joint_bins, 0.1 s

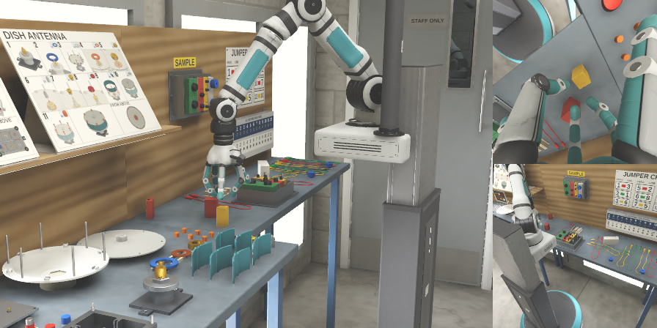R joints -49 35 110 0 36 41, 389 376 102, -1 0 -100, 99 12 -1, 40, tips 0 -28 146, 113 -37 129, 16 23 147, -17 23 147, -112 -36 129. Torso joints 778. Base. Camera -515 1938 540, 46 -87 -19, -88 -47 0

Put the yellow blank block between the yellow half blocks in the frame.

126 131 126 126 127 131 65 128 128 128 128 128 128 128 128 128 128 128 128 128 128 128 128 128 128 128
